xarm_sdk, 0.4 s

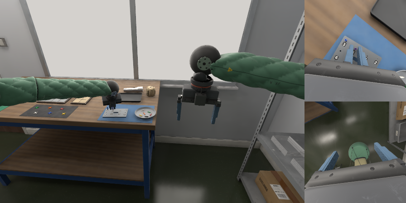R 639 -48 230, 0 0 -100, 0 -100 0, 110. L 968 444 31, 43 26 -86, 50 -87 -1, 13. Camera 154 20 548, 87 17 -47, 19 -98 0
right.set_servo_cartesian([639.2, -48.3, 230.1, 179.9, 0.1, 0.0])
right.set_gripper_position(850)
left.set_servo_cartesian([968.4, 443.6, 31.2, -179.3, -30.2, 29.6])
left.set_gripper_position(102)

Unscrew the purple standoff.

right.set_servo_cartesian([639.3, -48.5, 230.2, 179.8, 0.2, 0.0])
left.set_servo_cartesian([968.8, 446.2, 31.5, -179.7, -29.6, -6.9])
